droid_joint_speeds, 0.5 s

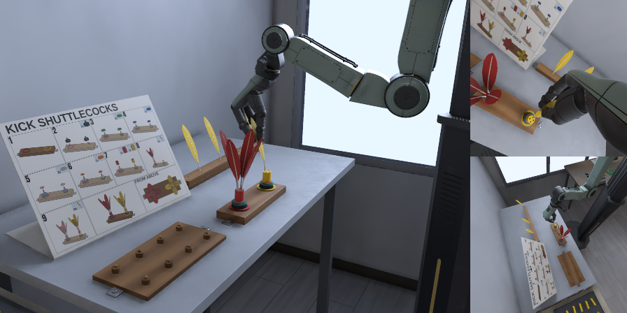R joints -40 -1 118 -3 -99 13, 376 265 1004, -29 -12 -95, 85 43 -32, 0, tips 19 46 149, 35 59 150, 5 61 150, -13 52 67. Torso joints 832. Base. Camera -632 946 1344, 81 -49 -31, -52 -85 1

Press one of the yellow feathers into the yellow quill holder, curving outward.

[-0.03, -0.03, 0.04, -0.21, -0.08, 0.62, 1.00, 0.000, 0.000, 0.000, 0.000, 0.001, 0.002, 0.000, -0.002, -0.001, 0.000, 0.000, 0.000, 0.000, 0.000, 0.000, 0.000]
